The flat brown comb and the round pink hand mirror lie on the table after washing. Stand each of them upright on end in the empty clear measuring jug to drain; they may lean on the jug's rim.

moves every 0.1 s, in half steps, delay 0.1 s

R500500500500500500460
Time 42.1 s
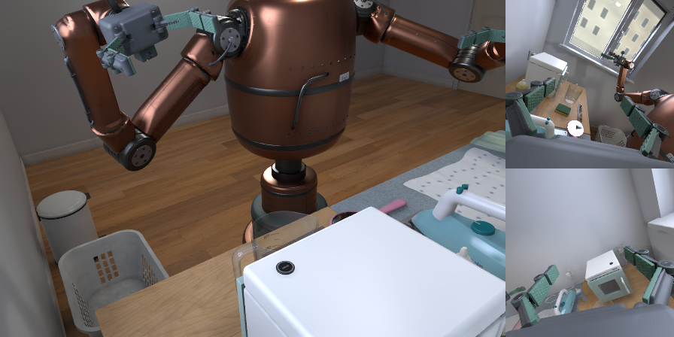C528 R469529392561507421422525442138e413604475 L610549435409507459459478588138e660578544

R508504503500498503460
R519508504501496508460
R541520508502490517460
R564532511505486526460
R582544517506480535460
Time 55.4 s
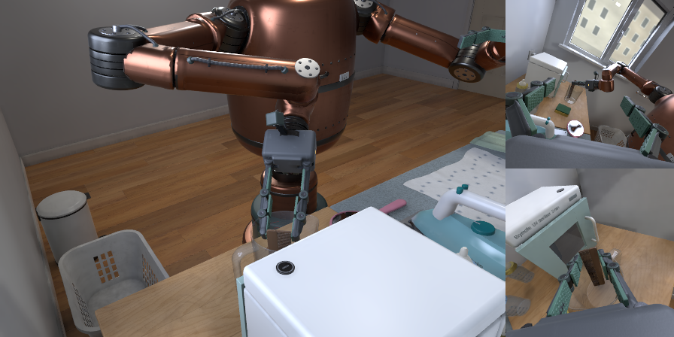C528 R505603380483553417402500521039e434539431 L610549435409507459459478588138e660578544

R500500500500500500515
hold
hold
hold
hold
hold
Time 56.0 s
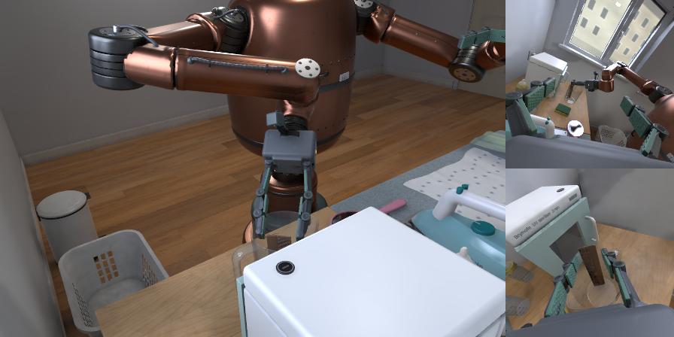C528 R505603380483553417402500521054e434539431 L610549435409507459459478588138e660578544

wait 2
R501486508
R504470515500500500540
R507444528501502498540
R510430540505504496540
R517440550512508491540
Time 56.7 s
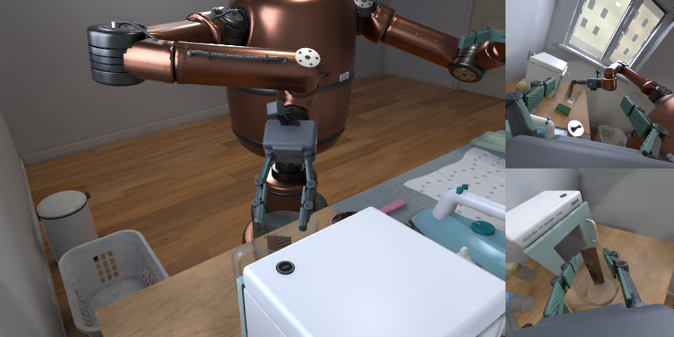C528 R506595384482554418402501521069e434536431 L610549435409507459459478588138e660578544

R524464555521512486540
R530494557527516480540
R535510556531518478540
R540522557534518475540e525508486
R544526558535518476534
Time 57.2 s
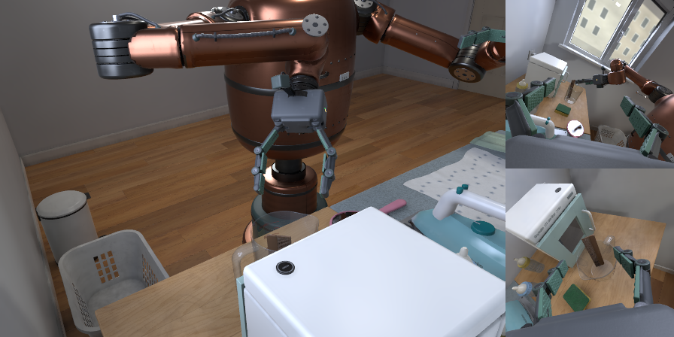C528 R512593396483571431406509533113e438536429 L610549435409507459459478588138e660578544

R545530556535518476500
R548532553535518476500
R547534548536518475500
R546536545536518475500
R546538542536518475500
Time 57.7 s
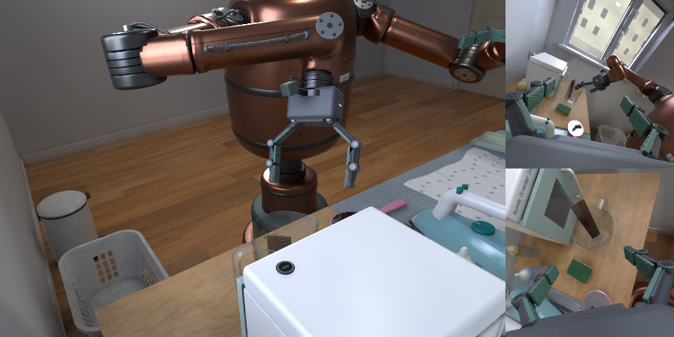C528 R522600407489588454414514548138e443541426 L610549435409507459459478588138e660578544

R546542539535518476500
R542544537535518476500
R541544536535520476500
R538544536535520474500
R538542536535518474500
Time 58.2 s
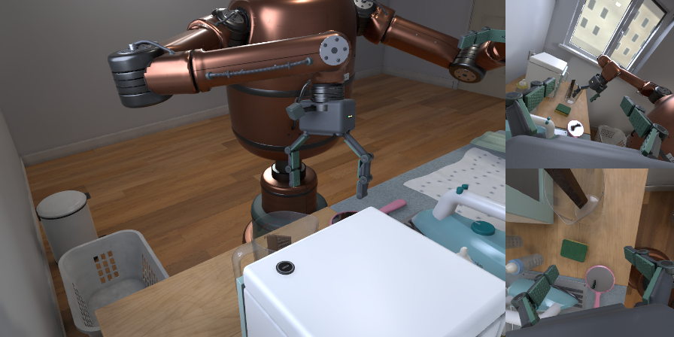C528 R531608414499597477423514562138e444547426 L610549435409507459459478588138e660578544

R537542538535518474500
R538542539535518474500
R537542540536518475500
R537540540535518476500
R537538540534518475500
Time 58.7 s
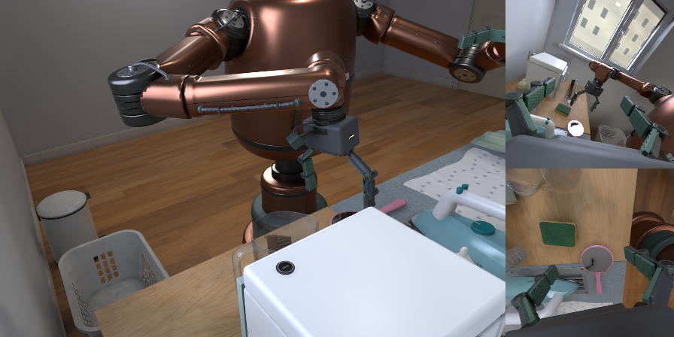C528 R539618423518598505436508576138e441558428 L610549435409507459459478588138e660578544

R538540539534518475500
R541546536530516477500
R542556531524514481500
R537566528515510486500
R530570523
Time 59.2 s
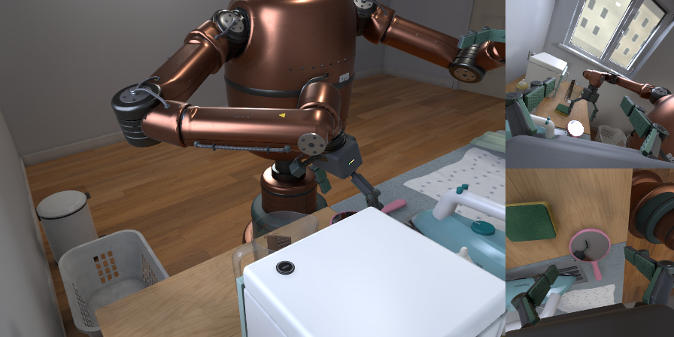C528 R548629430533592521446500584138e440570431 L610549435409507459459478588138e660578544

R521560516502502497500
R511544508
R505528504
R500516503
R502508501
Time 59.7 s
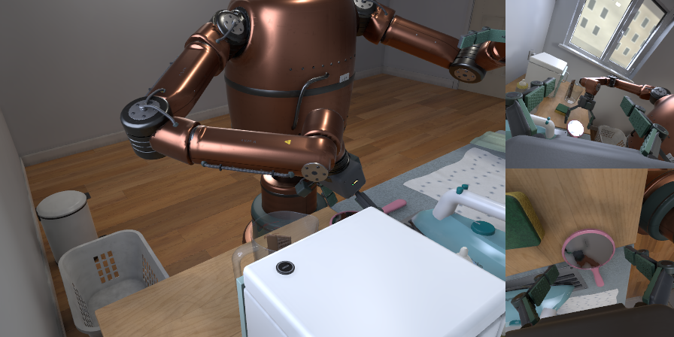C528 R551638432535591522446500584138e442576433 L610549435409507459459478588138e660578544

hold
hold
hold
R499506502
R500512503
R500516503
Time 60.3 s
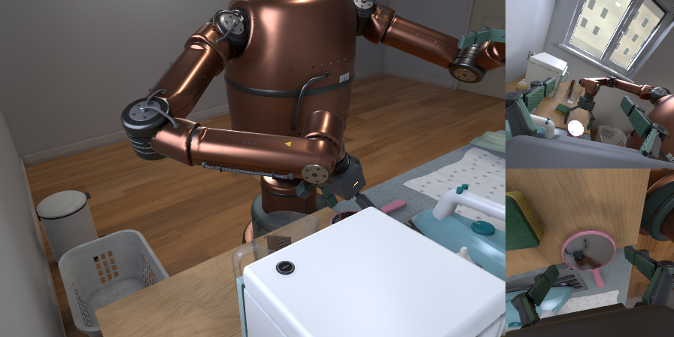C528 R551639432535591522446500584138e442576433 L610549435409507459459478588138e660578544

R500512503
hold
R499502502
hold
R500500500500500500465
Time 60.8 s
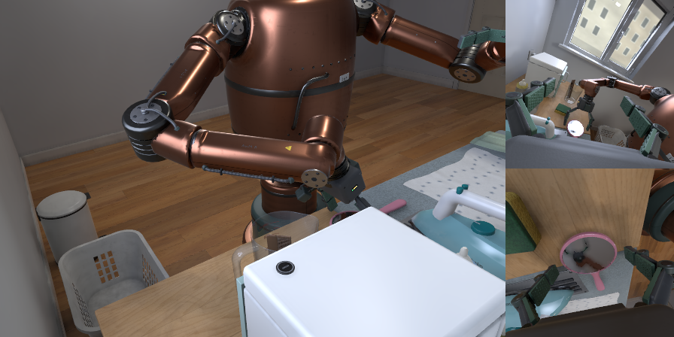C528 R551641433535591522446500584138e442577433 L610549435409507459459478588138e660578544

hold
hold
hold
hold
hold
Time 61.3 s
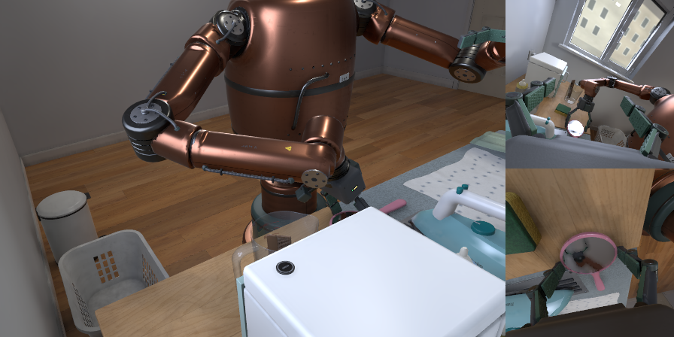C528 R551641433535591522446500584115e442577433 L610549435409507459459478588138e660578544

hold
hold
hold
hold
R500484500
R498464499
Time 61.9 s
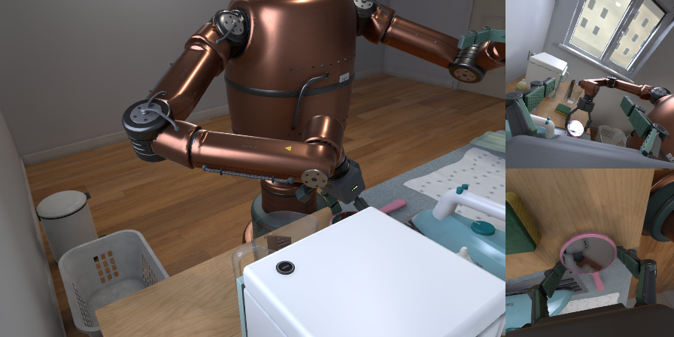C528 R551641433535591522446500584114e442577433 L610549435409507459459478588138e660578544

R496428495495498504500
R492398491490494507500
R486374485483488512500
R483366480477484518500
R476364472473482520500
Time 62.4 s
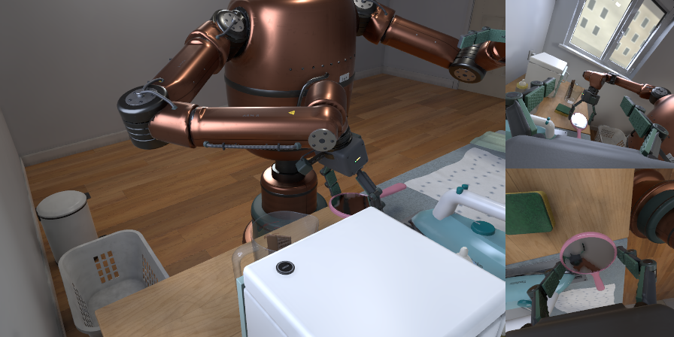C528 R549623431530594517443503582114e443569430 L610549435409507459459478588138e660578544

R471366466470480523500
R464368458470480523500
R460372453468478523500
R455378446468478523500
R450382440466478525500
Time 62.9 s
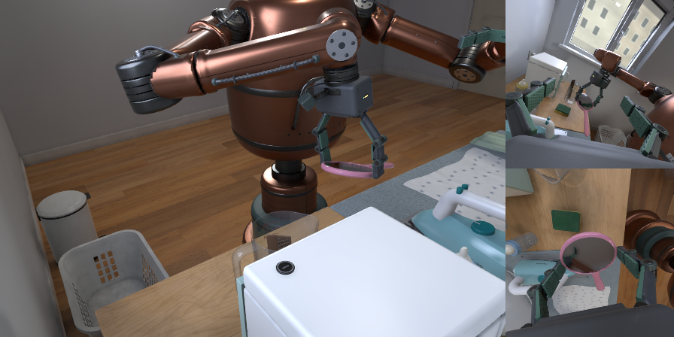C528 R542593421512599496429511569114e449546424 L610549435409507459459478588138e660578544

R445388434466478525500e498406503
R441396428465478524500e489400512
R436406425464478525500e478398519
R435416424464478525500e473414522
R433428420464478525500e469432524
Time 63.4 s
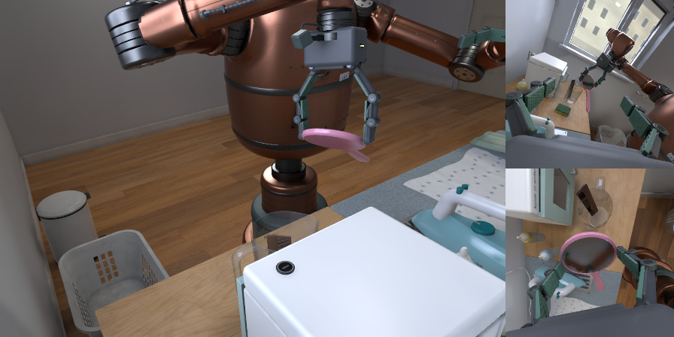C528 R529572406497596472416513553114e446526427 L610549435409507459459478588138e660578544

R434436418465478524500
R433448420465478524500
R433458422465478524500
R435470424464478525500
R441480426465478526500
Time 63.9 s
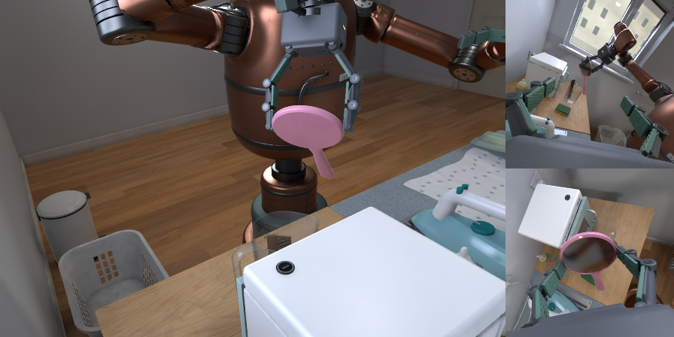C528 R515561389488584447407509535114e438519432 L610549435409507459459478588138e660578544

R446488432468480523500
R453496442473482520500
R462500457478486513500
R471500468483490510500
R481500478490494507500
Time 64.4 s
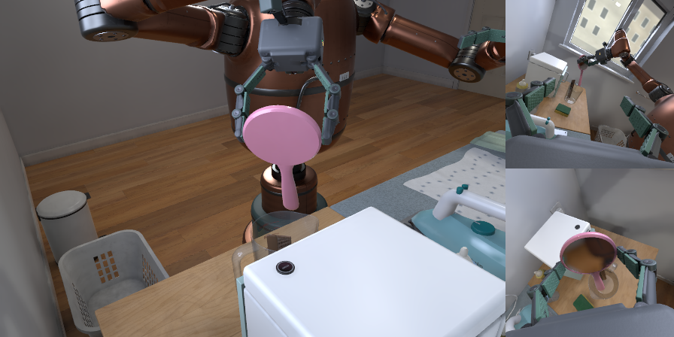C528 R505560377485570430403501523114e430518437 L610549435409507459459478588138e660578544

R490500487
R495500494
hold
hold
hold
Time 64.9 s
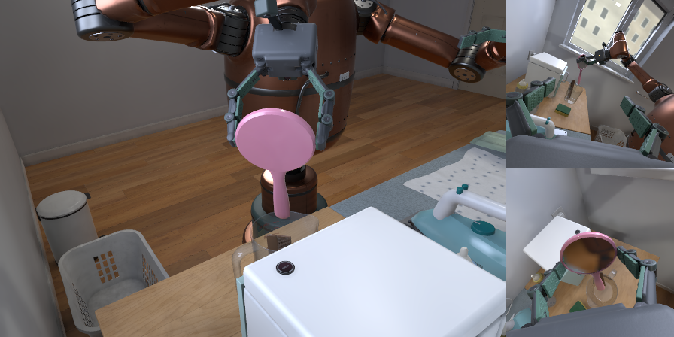C528 R504560375484568428402500521114e429518437 L610549435409507459459478588138e660578544

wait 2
R502516507498500499500
R504538511
R507574518
R508602523498500499500
R508618526e507532488
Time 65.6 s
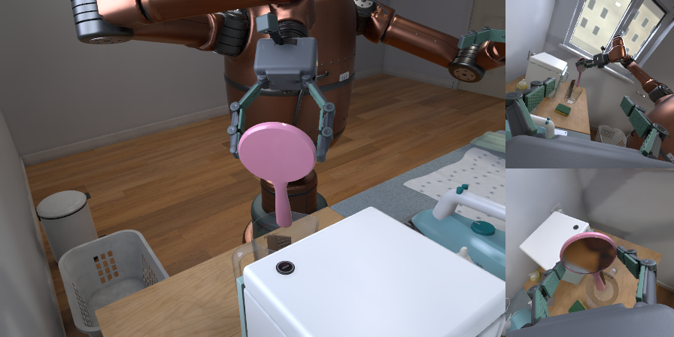C528 R505571377485567428402501522114e429522436 L610549435409507459459478588138e660578544

R508622529
R505612526
R505600524
R504582518
R502566514
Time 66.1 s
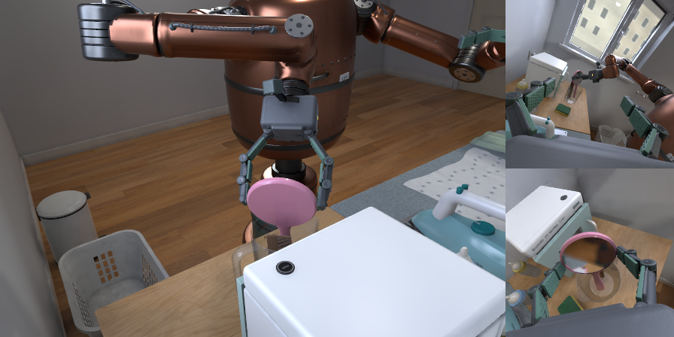C528 R506594382485567427402501521114e431530433 L610549435409507459459478588138e660578544

R502546511
R500530507
hold
hold
hold
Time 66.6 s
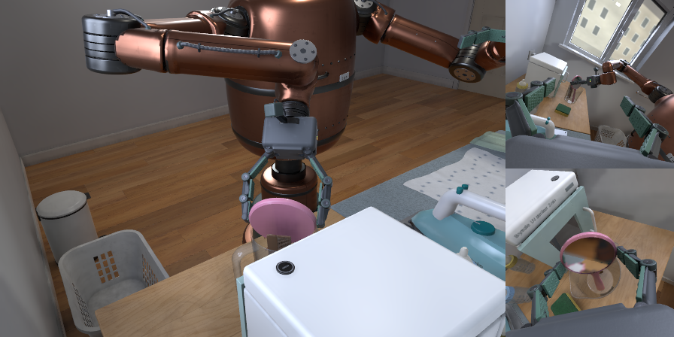C528 R506601383485567427402501521114e432533432 L610549435409507459459478588138e660578544

R502498501
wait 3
R500498500500500500524
hold
hold
R499500502
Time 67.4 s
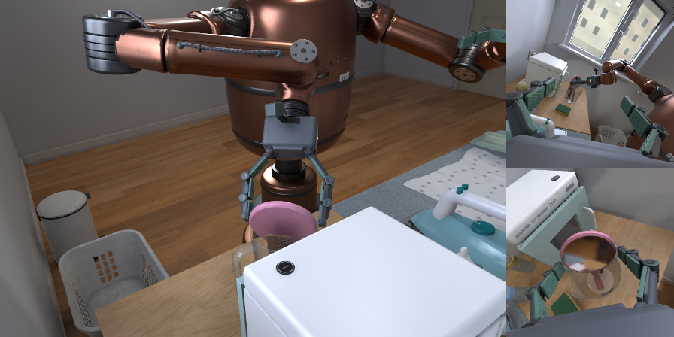C528 R507601383485567427402501521125e432533432 L610549435409507459459478588138e660578544

hold
hold
R500498503
R504490515
R508476533
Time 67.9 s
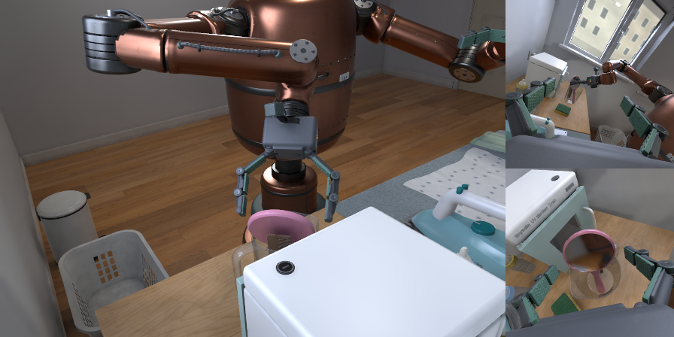C528 R506601383485567427402501521138e432533432 L610549435409507459459478588138e660578544

R514454561
R519438584e518476493
R522428601e530468490
R522426601e535470486
R518438586
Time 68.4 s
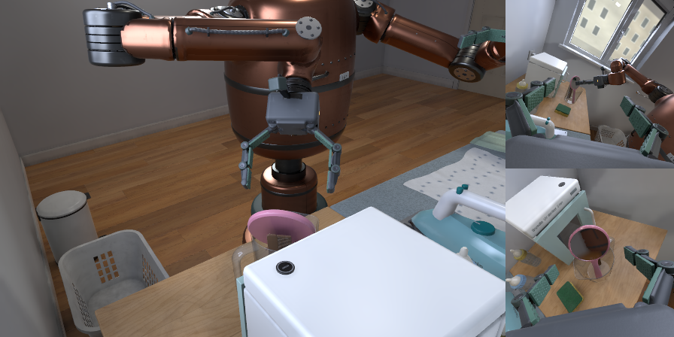C528 R510590398486567427402502521138e436528431 L610549435409507459459479589138e660578544

R513452562
R507474538
hold
R499496504
hold
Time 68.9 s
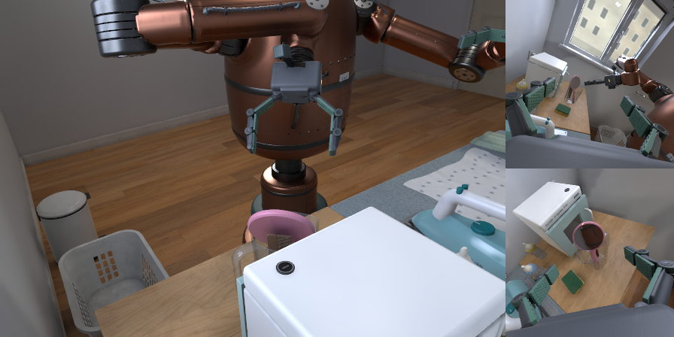C528 R512582409485567427402502521138e440526429 L610549435409507459459479588138e660578544

hold
hold
hold
hold
hold
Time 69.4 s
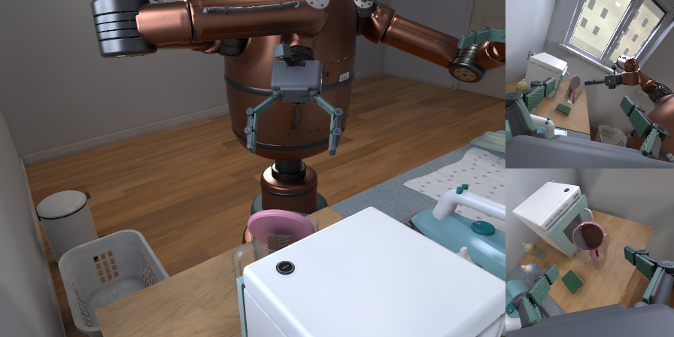C528 R512582409485567427402501521138e440526429 L610549435409507459459478588138e660578544

hold
hold
hold
hold
hold
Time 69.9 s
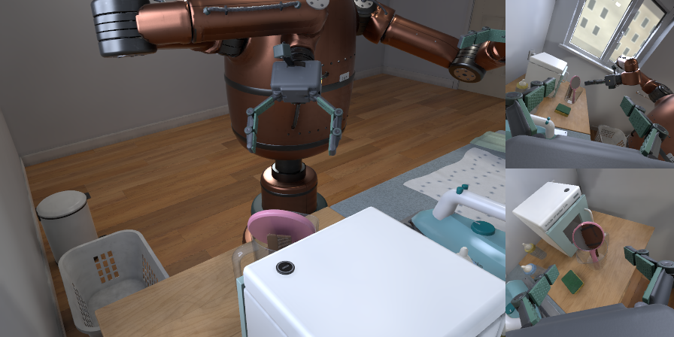C528 R512582409485567427402501521138e440526429 L610549435409507459459478588138e660578544

done
